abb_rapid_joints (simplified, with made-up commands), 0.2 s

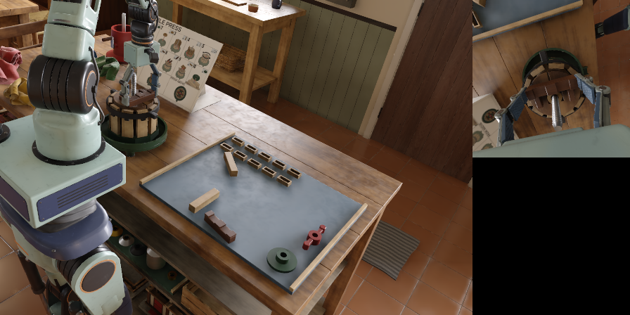R joints -38 34 -10 108 9 40 113, 433 244 183, -1 0 -100, -100 -1 1, 109. Torso joints 457. Base. Camera -375 -702 830, 69 45 -56, 63 -77 15
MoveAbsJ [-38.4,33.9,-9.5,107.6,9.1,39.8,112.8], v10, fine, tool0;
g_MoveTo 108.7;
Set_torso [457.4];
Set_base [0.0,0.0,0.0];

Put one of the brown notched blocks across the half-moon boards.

MoveAbsJ [-38.6,33.7,-9.5,108.3,9.1,38.5,112.9], v20, fine, tool0;
g_MoveTo 121.2;
Set_base [0.1,0.0,0.0];
